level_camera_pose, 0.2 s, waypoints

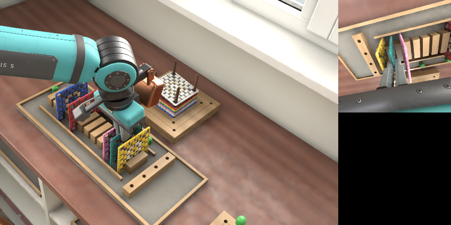R -31 686 618, 10 99 11, -74 0 68, 5. Camera 1593, 8 70 71, 99 -11 0
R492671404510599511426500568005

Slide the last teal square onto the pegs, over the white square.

R493663405511599511426500568000
